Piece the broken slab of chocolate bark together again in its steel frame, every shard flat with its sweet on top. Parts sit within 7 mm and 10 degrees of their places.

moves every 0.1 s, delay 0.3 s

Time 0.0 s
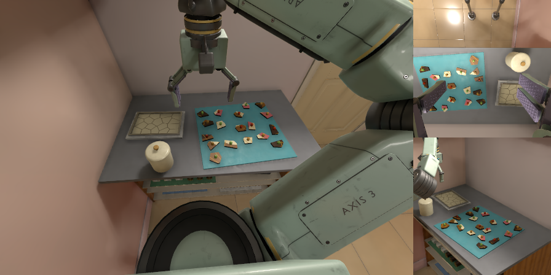C551 R499558328500600500400500494120e569529281

hold
R498501501
R495502503
R486507509
R474512517
R462517524e478506541
R455521528e472508547
R452523530e468514551
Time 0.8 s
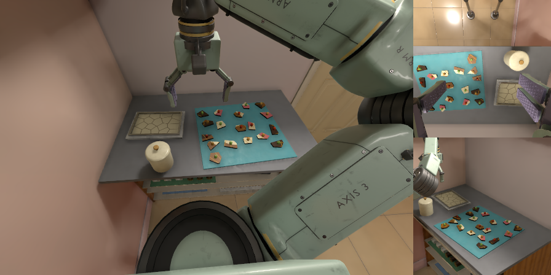C551 R492561332500600500400500494120e565528286

R452522530e465515547
R451523531e461511540
R451523531
R450523531
R450523531
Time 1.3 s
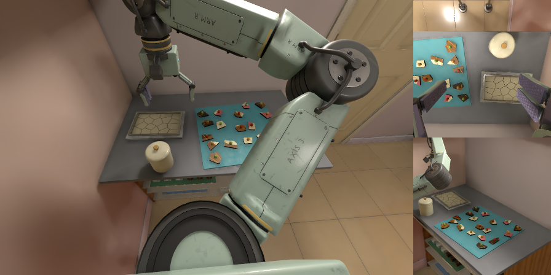C551 R467573348501600499400501494120e546534312

R451523531
R451523531
R454522529
R460519525
R471513519
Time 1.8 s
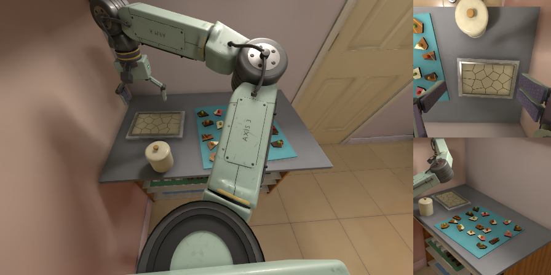C551 R438586367501600499400501494120e520539328

R484508511
R494503505
hold
R499500500
hold
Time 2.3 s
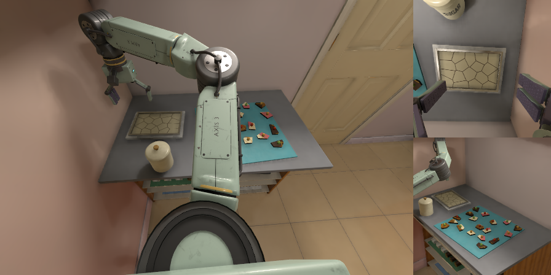C551 R427591374500600500400500494120e506544332

R500500500
B501497500
B504489500
B508480499
B511474499
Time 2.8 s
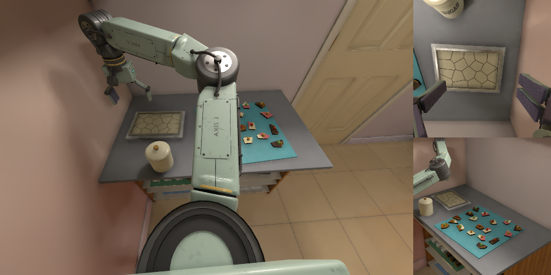C551 R427591374500600500400500494120e506544332

B510475500
B508481500
B503491500
hold
hold
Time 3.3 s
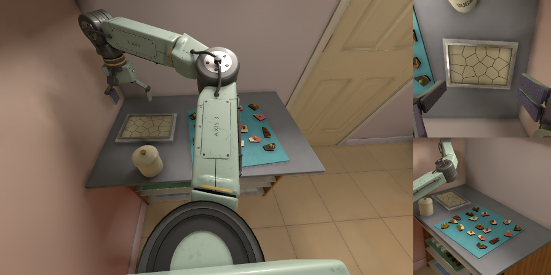C551 R427591374500600500400500494120e506544332

hold
hold
hold
R504501500500503500500
R511502500500507500500
R527504499500517500500
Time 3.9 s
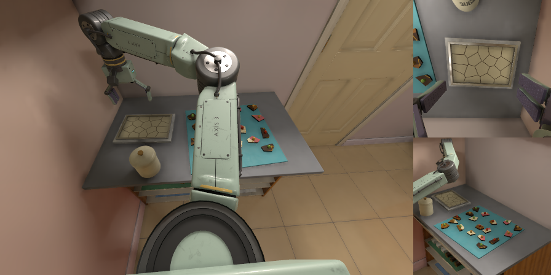C551 R427591374500600500400500494120e506544332

R543506499500527500500
R558509499500536500500
R565511498499541500500e557502483
R567511498499543500500e556508481
R568511498500544500500e554506476
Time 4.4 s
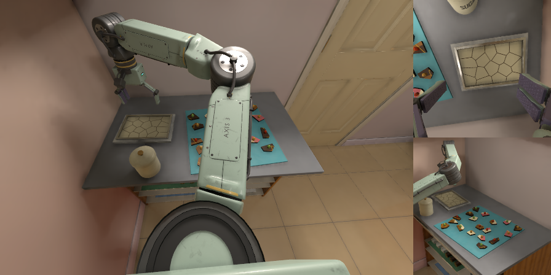C551 R445594373500600500406500533120e523542328

R567511498500543500500e549499471
R567511498499543500500
R561510498499539500500e538505472
R550508498499532500500e531514479
R532505499499521499500
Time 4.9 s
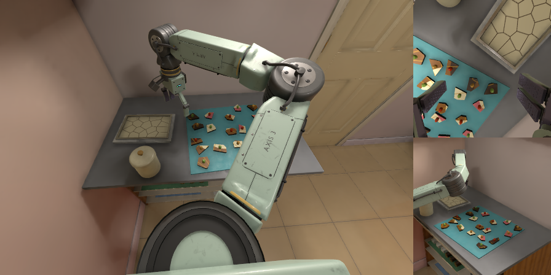C551 R478600372500600501452499588120e551544314

R516503500500510499500
R506501500
R502500500500501500500
hold
hold
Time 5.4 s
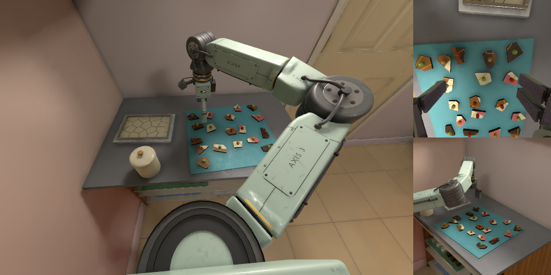C551 R498603371500600500493500600120e561547306

R499500501500499499460
R500501503500500499460
R502503508500500500460
R503504512500500500460
R503506515500500500460
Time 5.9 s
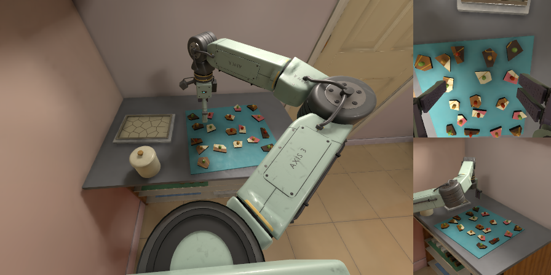C551 R498603371500600500494500600118e560547307

R504506517500500500460
R504506518500500500460
R504506518500500500460
R504506518501500500460
R504506518501500500460
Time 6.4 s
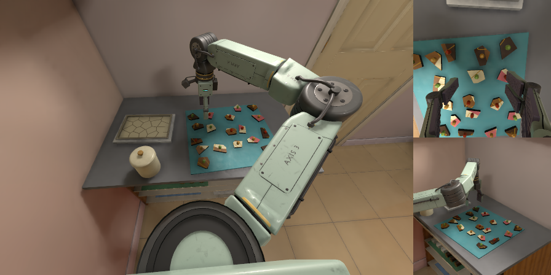C551 R499606379500600500494500600077e558550311

R505506518500500500468
R504506518
R504506516
R503505513
R502503508
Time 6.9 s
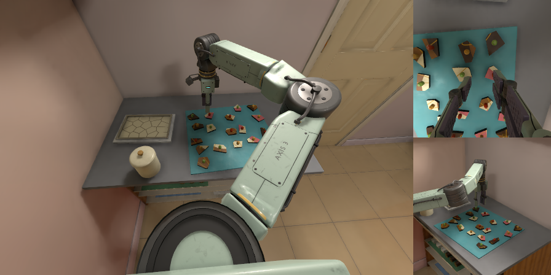C551 R502609390500600499494501600027e553553316

R501501504
R500500502
R500500501
hold
hold
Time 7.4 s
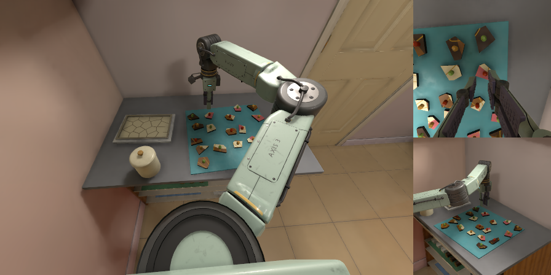C551 R503611394500600500494500600022e551554318

R501500500
R501501501
R502501503
R503502504
R503502503
R502502502
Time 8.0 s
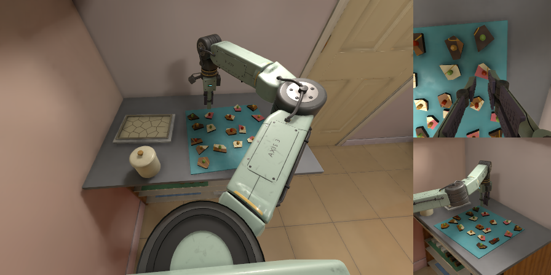C551 R504611395500600500494500600022e551554318

R501506501
R500512501
R500519501
R500522500
R500522499
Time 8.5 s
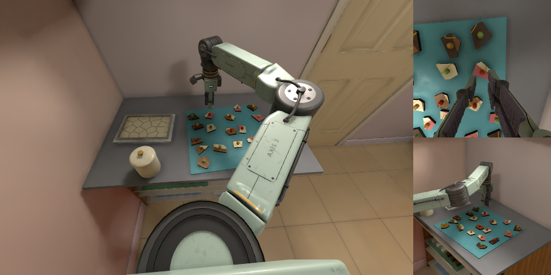C551 R505614396500600500494500600022e551556319

R500519500
R500514500
R500509500
hold
hold
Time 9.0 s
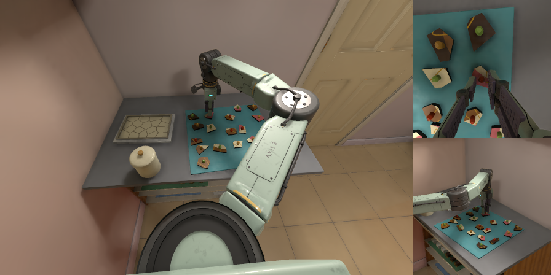C551 R504625396500600500494500600022e552561319

R500499500500500500487
hold
R500500500
hold
hold
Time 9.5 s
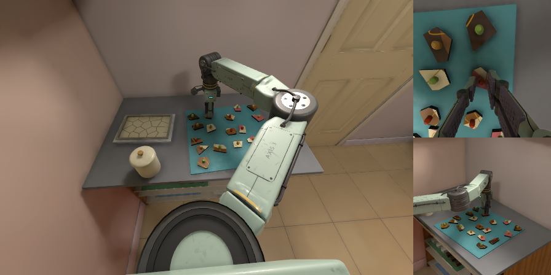C551 R504626396500600500494500600017e552561319

hold
R500500500500500500497
hold
hold
hold
hold
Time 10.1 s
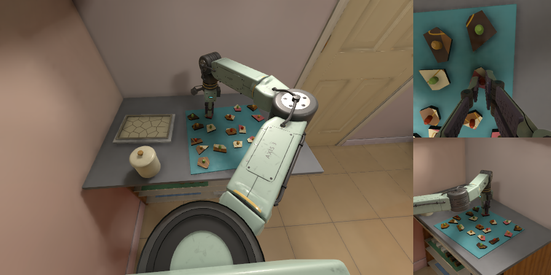C551 R504626396500600500494500600011e552562319

R500495500
R499489500
R496482498500501500500
R491480496500504500500
R477481491500510500500
R462486485500515500500
R449493480500520500500
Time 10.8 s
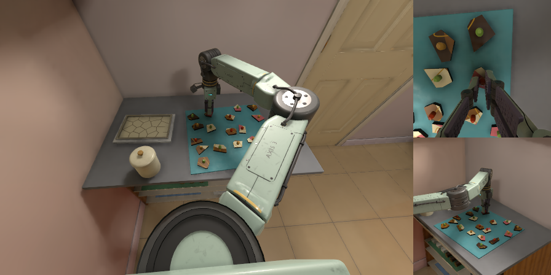C551 R503620395500600500495500600011e551558319

R443498478500523500500
R440500477500525500500
R440500476500525500500
R441500477500525501500
R440500477500525501500
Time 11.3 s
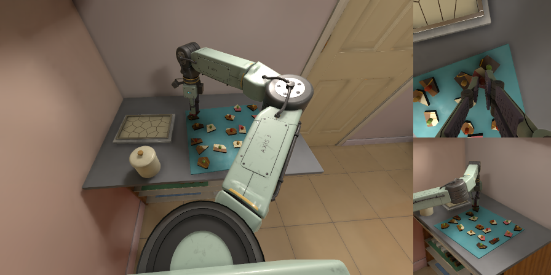C551 R479615386500600500530500596011e542552324

R441500477499525501500
R441500477500525501500
R441501477500525500500
R441502476500524500500
R448504479500522501500
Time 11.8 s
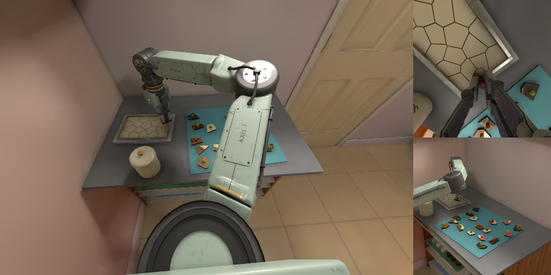C551 R446615373500600500570500572010e523548330

R457505483500518501500
R472504490500512501500
R485503494500506500500
R495501498
R499500500500501501500
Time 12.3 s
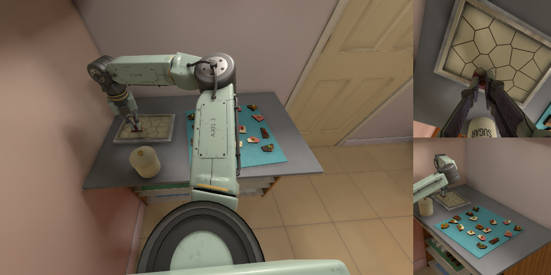C551 R418617363500600500592500539010e502547334

hold
hold
R500500500
R500501500
R500503500
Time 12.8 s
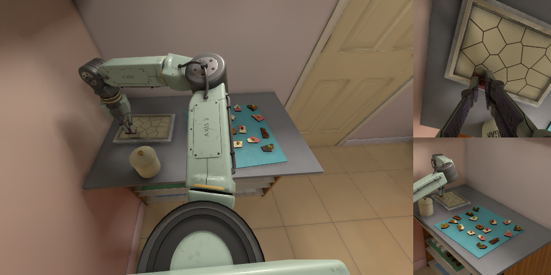C551 R416618362500600500593500535010e501548334

R501506500
R501509499
R500509500
R500508500
R500507500
R500505500
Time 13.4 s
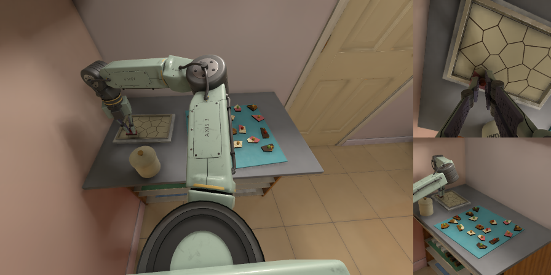C551 R416621362500600500593500536010e502549334

R500503500
hold
hold
hold
R500500500500500500508
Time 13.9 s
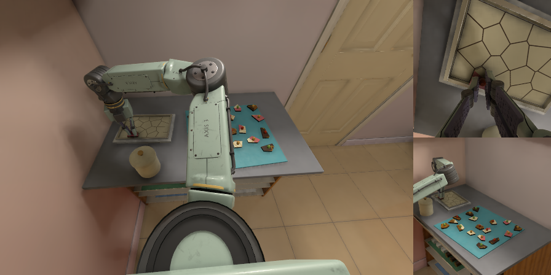C551 R416624362500600500593500536010e502550335

hold
hold
hold
R500498500500500500490
R500493500
R501488501
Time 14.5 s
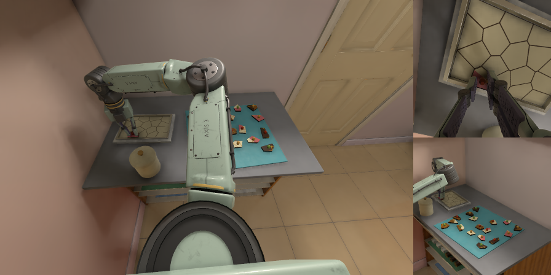C551 R416624362500600500593500536019e502550335

R505483502
R515483507500500500516
R527486513
R539491519
R547497523
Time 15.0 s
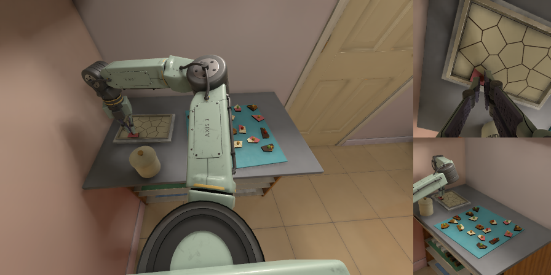C551 R418618362500600500593500536007e504547333

R551500525
R553501526500500499500
R552500525
R552500525
R552501525
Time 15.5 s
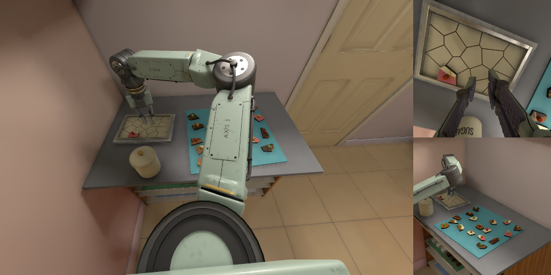C551 R442615374499600500593501536023e522546330

R553504526
R550506524
R543509520
R531510515
R518508509
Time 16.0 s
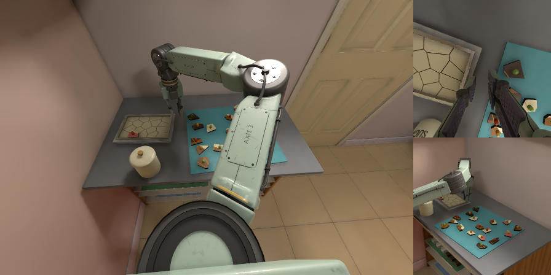C551 R471616388500600500593500536023e537549325

R508504504
hold
hold
R500500500
hold
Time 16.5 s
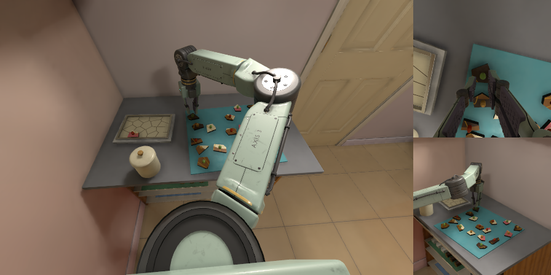C551 R483619393500600500593500536023e540552324

R500503500
R499507500
R499510500
R500512500
R500511500
R500507500
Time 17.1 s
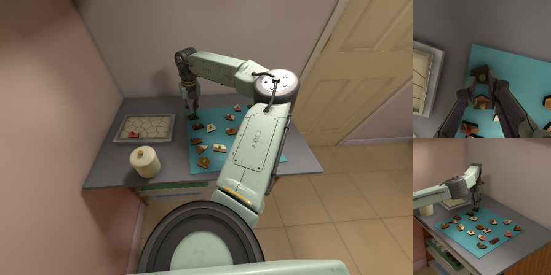C551 R482622393500600500593500536023e540553324

R500503500
R500501500
R500500500500500500486
hold
R500500500
